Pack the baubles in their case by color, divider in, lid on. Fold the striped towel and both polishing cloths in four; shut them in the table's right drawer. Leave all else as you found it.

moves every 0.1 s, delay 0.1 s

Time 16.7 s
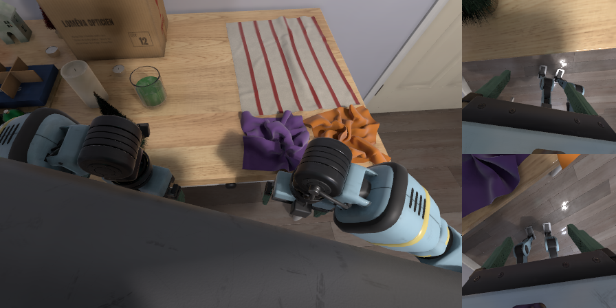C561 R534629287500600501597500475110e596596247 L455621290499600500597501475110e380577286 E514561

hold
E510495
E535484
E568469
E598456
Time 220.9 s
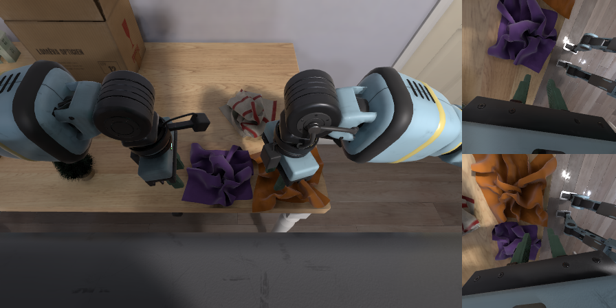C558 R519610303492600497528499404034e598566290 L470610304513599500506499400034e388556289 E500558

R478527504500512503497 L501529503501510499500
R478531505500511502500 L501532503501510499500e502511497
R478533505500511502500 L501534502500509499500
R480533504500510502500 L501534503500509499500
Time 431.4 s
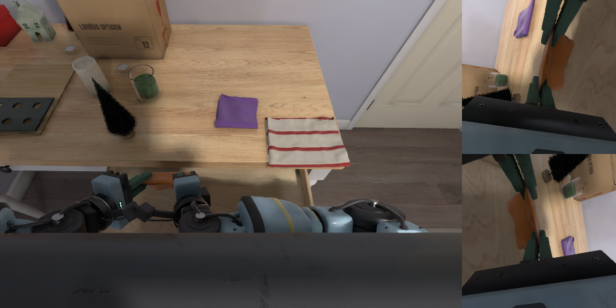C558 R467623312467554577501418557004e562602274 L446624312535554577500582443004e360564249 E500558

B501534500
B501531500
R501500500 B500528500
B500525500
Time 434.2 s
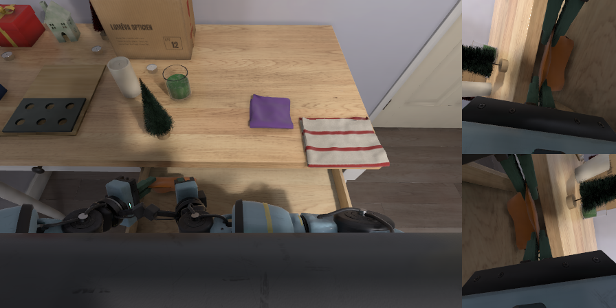C558 R463644318466555577501419558004e558605270 L442645318535555576500581441004e365573250 E500558

R500510485494500500500 L499509485495500500500
R500507481493500500500 L499507481493500500500
R500506479493500500500 L500506479492500500500e497494499
R501508478491500500500 L500507478491500500500e497493501
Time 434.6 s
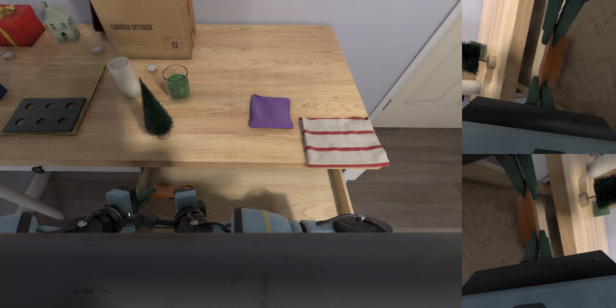C558 R463647310466562571501424566004e558607267 L442649310535562570500575434004e364572248 E500558

R501510478489500500500 L500509479489500500500
R500511480487500500500 L500511480488500500500
R500512481487500500500 L499512481487500500500
R500512481487500500500 L499512481486500500500
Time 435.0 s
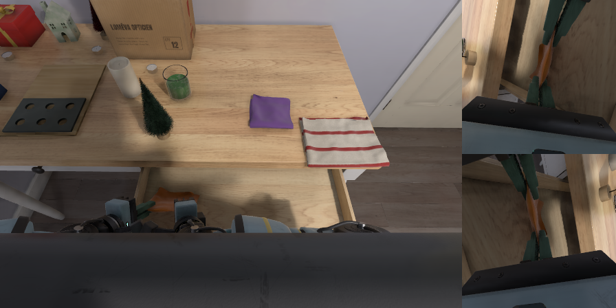C558 R463652301466573559501437578004e558609264 L442653301535573559500563422004e363570249 E500558

R501511483486500500500e500500500 L500511483486501500500
R501511485486500500500 L500511485486501500500
R501511486486500500500 L500511486486500500500
R501510485486500499500 L500510486486500501500
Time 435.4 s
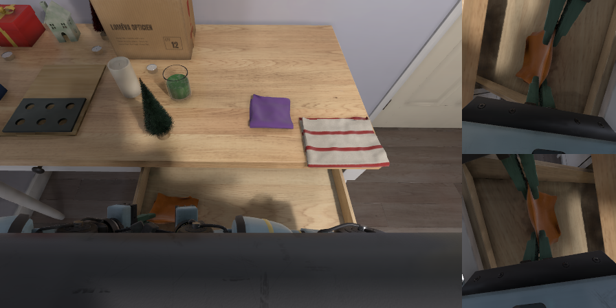C558 R463657294466583543501454589004e558609264 L442658294535584543500545411004e363568252 E500558

R500508486487500499500 L499509486487500501500
R500508487488500500500 L499508487488500500500
R501507488489500500500 L500507488489500500500
R501504493492500500500 L500504493492500500500
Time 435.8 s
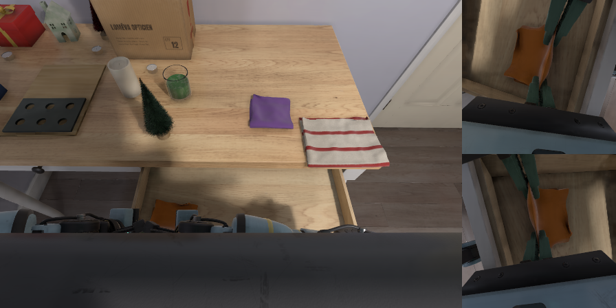C558 R463660288466590527501471596004e557610263 L442662288534590527500529404004e364566256 E500558

hold
R500500500
hold
R501500500500500500515 L499500500500500500514
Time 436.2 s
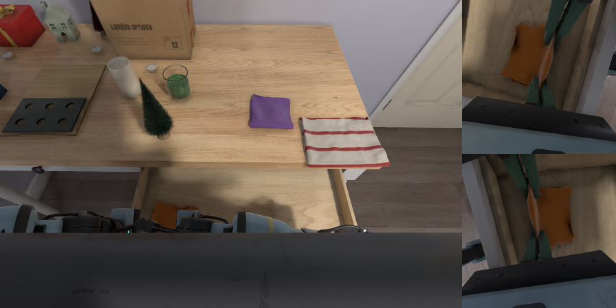C558 R463661287466591525501474597004e557610263 L442662287534591524500526403004e364566257 E500558

R501500500500500500504 L499500500500500500505
R500500500 L500500499500500500507
hold
R499500499500500500507
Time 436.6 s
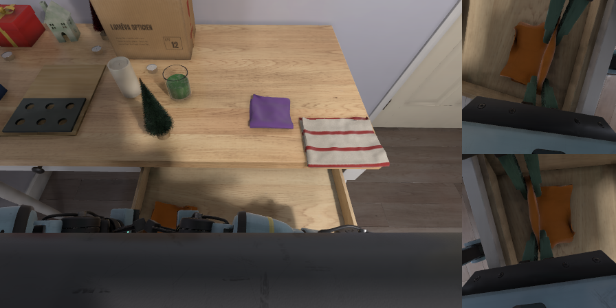C558 R463661287466591525501474597006e557610263 L442662287534591524500526403013e364566257 E500558

hold
hold
hold
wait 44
R500499500500500500507 L500500500500500500506
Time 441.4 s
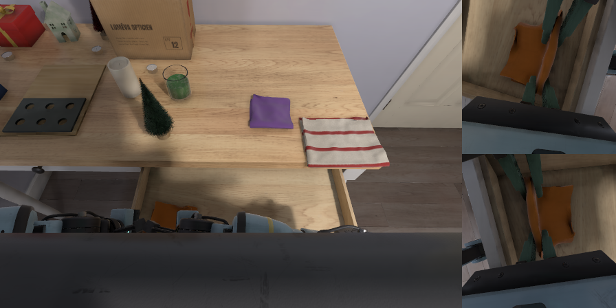C558 R463661287466591525501474597013e557610263 L442662287534591524500526403013e364566257 E500558

L500500499
L500499499500500500503
R501498498 L500497498
R501495496500500500504 L500495497
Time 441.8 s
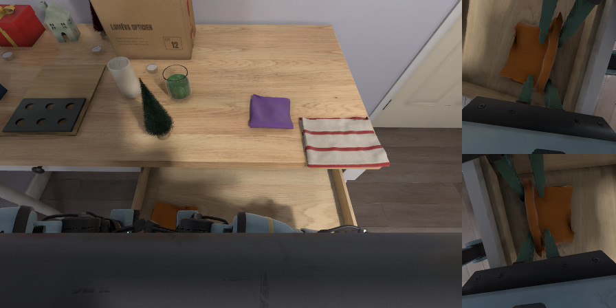C558 R463661287466591525501474597020e557610263 L442662287534591524500526403022e364566256 E500558

R500492495 L500492495
R500490494 L500489494
R499488493 L500488493
R500487493 L500488493500500500503
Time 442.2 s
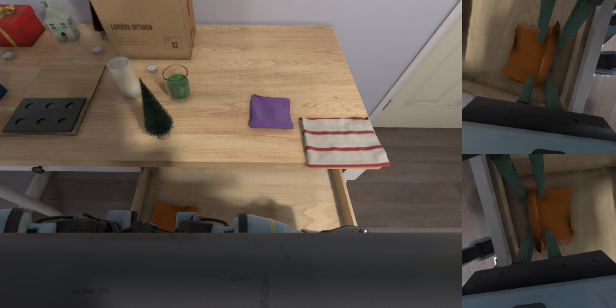C558 R463657284466591525501474597024e558610262 L442658285534591524500526403022e362564254 E500558

R500486494 L500487494
R500485495 L500485495
R501484497501500500500 L501484497
R502483500502500500500 L502483500502500500500
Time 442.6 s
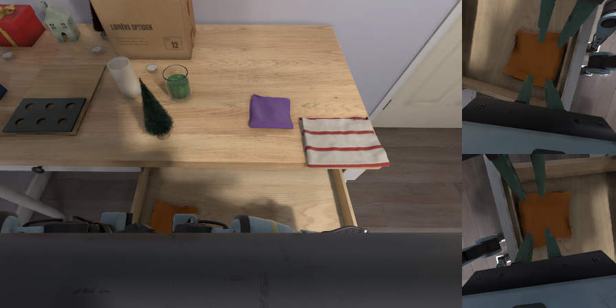C558 R463650282466591525501474597024e558610263 L442652282534591524500526403025e360560252 E500558

R504483503502500500500e503495508 L504483502
R505482504502500500500 L506482503502500500500
R507481505502500500500 L507480505503500500500
R508480506502500500500 L508480506e500494506
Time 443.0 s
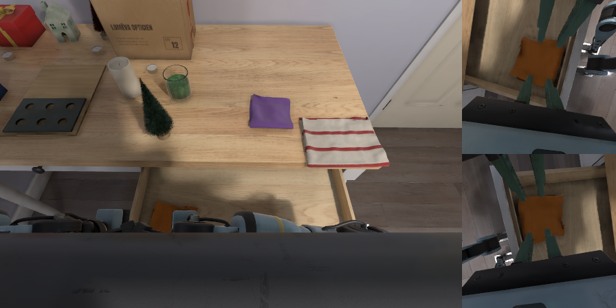C558 R465643283466590528501471596024e559608266 L444644283534590527500529404025e359558251 E500558

R506487504 L506487505501500500500
hold
hold
hold
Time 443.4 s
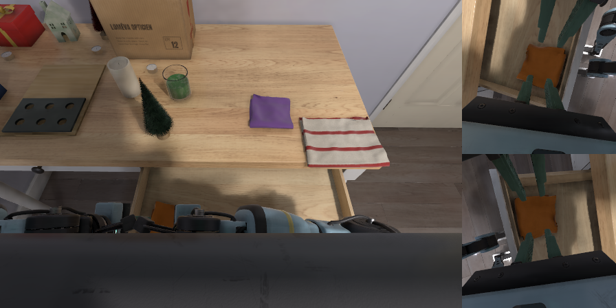C558 R467638284466589529501469595024e560607267 L446639284534589529500531405025e360557253 E500558

L500500500
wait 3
R513492511501500500497 L513491512501500500497
R526484523502500500496 L527483523502500500500
R532481529502500500500 L534480528
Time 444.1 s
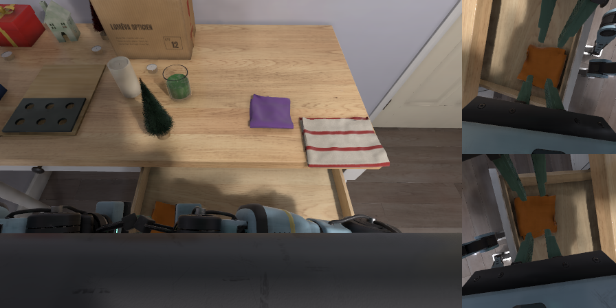C558 R471635288466589530501468595020e566605270 L450636288535589530500532405022e363558259 E500558

R532482529 L532482528502500500497
R530483528502500500500 L530483528
R529484528502500500497 L530484528502500500500e525498534
R529487529502500500500 L530486529502500500500
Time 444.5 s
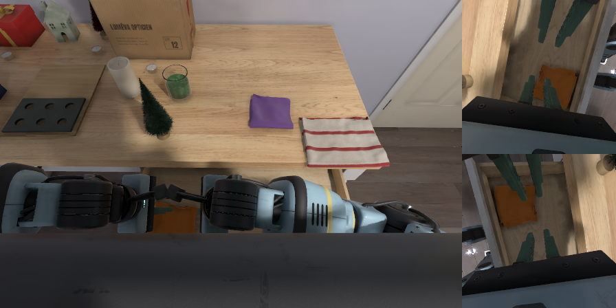C558 R484628300466588533501465594017e578600274 L463629300535588532500534406019e373560274 E500558

R529489530 L529488529502500500496
R528494529501500500500 L528492528502500500500
R527495531502500500496 L527494530502500500500
R527498532502500500500 L527497532
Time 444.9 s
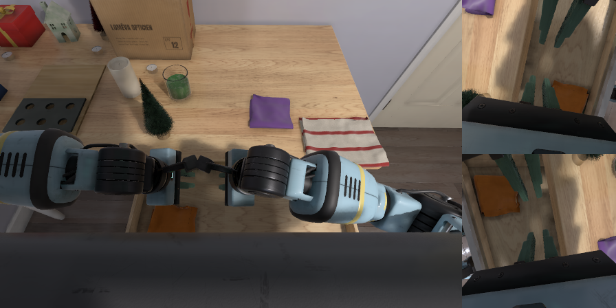C558 R497624313466587535501463593013e589595275 L476625313535587534499537407015e385560285 E500558

R528499534 L528499533501500500496
R529500536501500500500 L529500535
R530501538501500500496 L530500538501500500500e534497521
R530501540 L530499540502500500500
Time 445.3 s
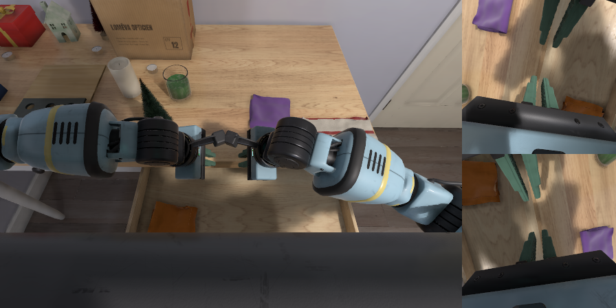C558 R509623328466587536500462592009e597589276 L488625328534587535499538407011e399560294 E500558

R531500542501500500500 L531500541
R530501541 L530500541
R529502541501500500500 L529500540501500500497
R528501539 L527501539502500500500
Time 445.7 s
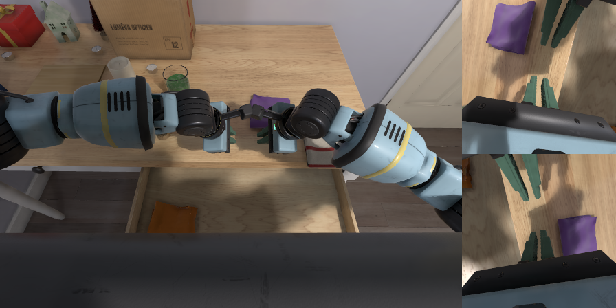C558 R522624346466586537500461592009e601584278 L502624346534587536499539408011e415559300 E500558

R527501538501501500503 L526501537
R524502534501501500503 L523501534
R521501531502500500491 L521502531501500500494e536499503
R517502527 L517502527502500500500e533499501
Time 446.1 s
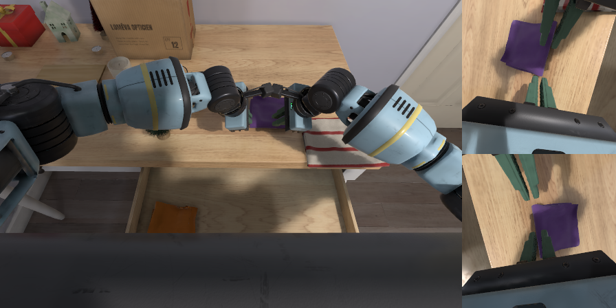C558 R534624361466586538501460591005e601581281 L513625362534586537499540408000e432560303 E500558

R514502523 L514502522e528501499
R510502516501500500500 L509503516
R507504511 L506505511501499500500
R503507506 L503507507
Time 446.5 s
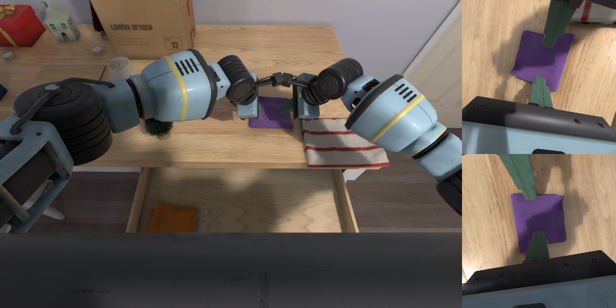C558 R539625370465585539500458591000e598579283 L518626370534586539499541409000e442561302 E500558

R500512502 L501514503
R499519501 L500520501
R500522501 L499523500
R501515500 L500515500
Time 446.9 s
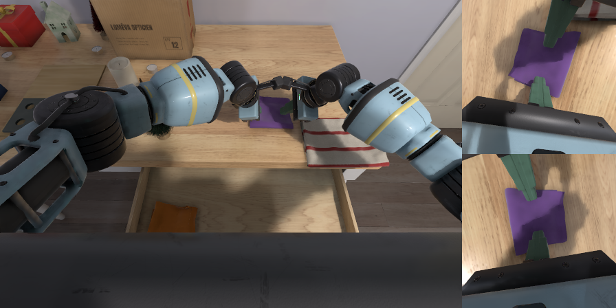C558 R540631372465585539501458591000e596582283 L519633372534585539500542409000e446565300 E500558

R500505499
hold
hold
R500502500 L500502500
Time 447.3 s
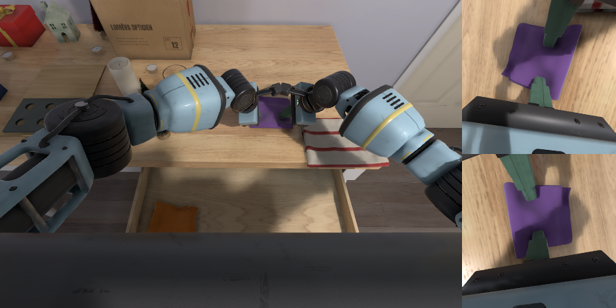C558 R540634372465585540501458591000e596582283 L519636372534585540500542409000e447566300 E500558

R499503498 L499502498
R493503490 L493501491
R487503481e507503494 L486501483
R483502477 L483500479
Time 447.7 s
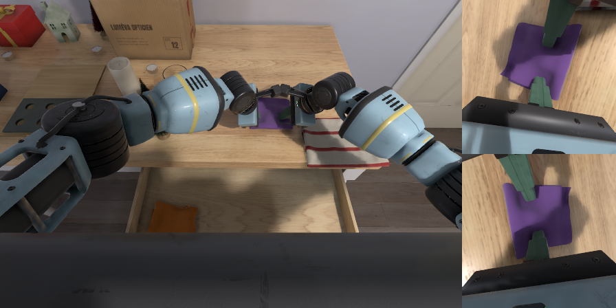C558 R538634369465585540501458591000e597583281 L517636369534585540500542409000e440566301 E500558

R483502477 L483500478e467496502
R483502477500500500500 L484500479e470496500
R483502477 L484501479e472499498
R483502477 L484501479e473500496
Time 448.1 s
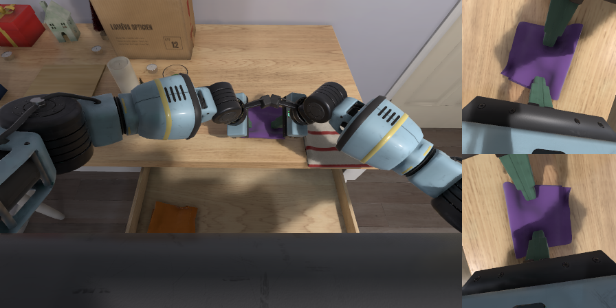C558 R530634359466585541501457590000e599585278 L509636359534585540500543410000e426565301 E500558

R483502478 L483501478e474500496
R483502478 L483501478e475500495
R483502477 L484501479e476500494
R483502477 L484501479
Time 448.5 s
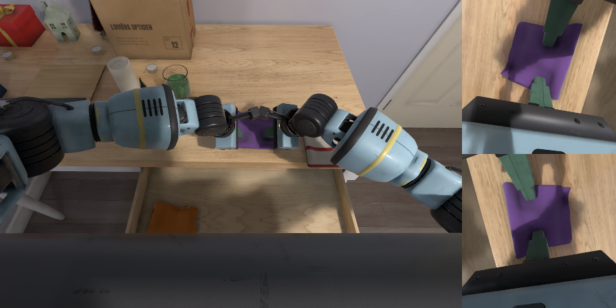C558 R523634350466585541501457590000e599588276 L502636350534585540500543410000e416565299 E500558

R483502477 L484501479
R483502477 L484500479
R484502479 L485500481
R490502486 L490501488
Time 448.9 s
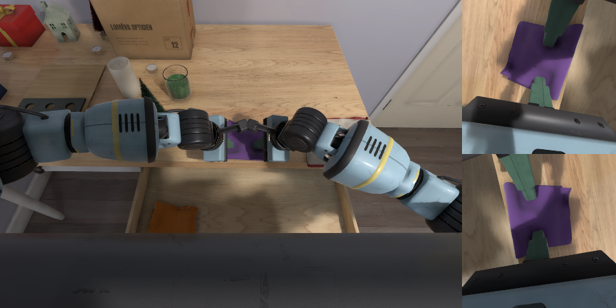C558 R516634341466585541501457590000e597591274 L495636341534585540500542409000e406566296 E500558

hold
hold
hold
R500494499500500500514 L500492499501501500514
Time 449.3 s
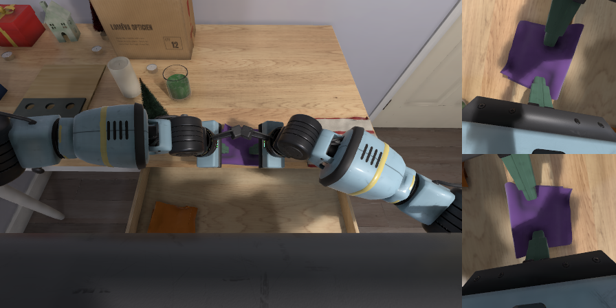C558 R514634338466585540501457590000e597592274 L493636339534585540500542409000e405566295 E500558

R500486498501500500507 L500484498502501500507
R500483497502500500500 L500482497502500499500
R500486493503500500513 L500485493503500500523
R500488484508500500500 L500489484508500500500
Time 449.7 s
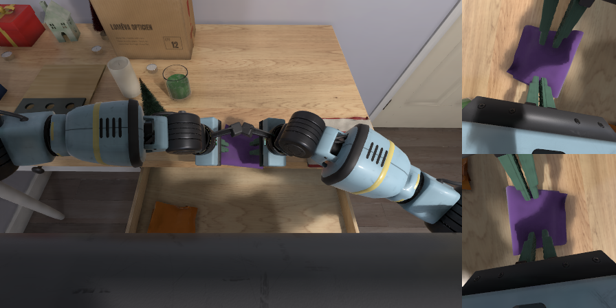C558 R514629337466584542501455589014e599590274 L493630337535584542499545411006e403564295 E500558

R500491476514500500536 L500491476513500500536
R500493471516500500500 L500493471516500500500e493514490
R500494473516500500519 L501494473516500500513e496516491
R500499482514500500500 L501500482514500499500e499518491
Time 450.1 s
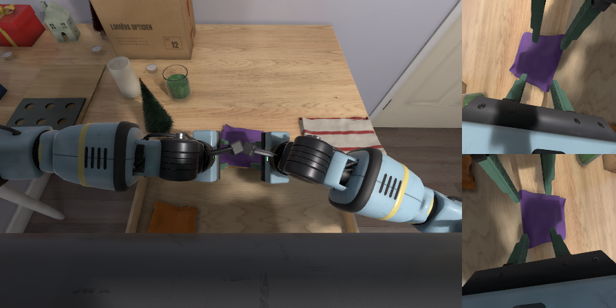C558 R514625327466574558501438579054e604595264 L493626327535574557499562421054e400569291 E500558

R500506491512500500505 L500506491512499500505e501518491
R499511496512500500500 L500510497512499500500e503518491
R499515497512500500505 L500515497512500500505e503519491
R500516498511500500500 L500516498512500500500
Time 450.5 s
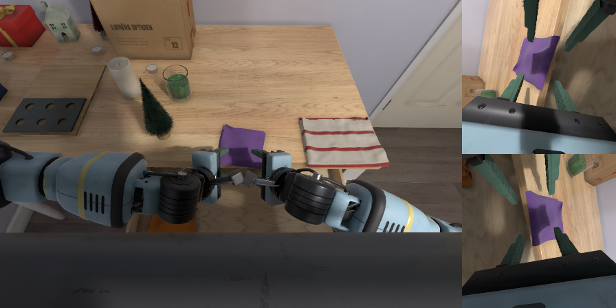C558 R514628323466562571500425566064e605600256 L493629323534562571500575434064e400577287 E500558

R500514500511500500500 L501514501511500500500
R500511506508500501500 L500511507507500500500
R500510512504500500500 L500510512504500500500
R500508516502500500500 L500508515503500500500
